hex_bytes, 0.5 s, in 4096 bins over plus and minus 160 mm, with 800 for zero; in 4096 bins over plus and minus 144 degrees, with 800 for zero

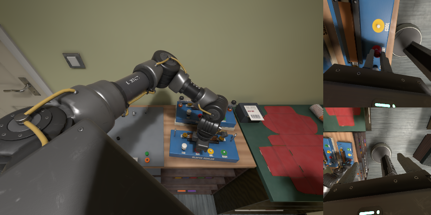R 427 231 -16, 0 100 0, 23 0 -97, 110. L 185 666 316, 0 100 -1, -25 -1 -97, 18. Head 40 49. Camera 1596, 0 75 66, 100 0 0

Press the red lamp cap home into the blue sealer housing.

8008008008008008000007FC7F8816800800800E30800800
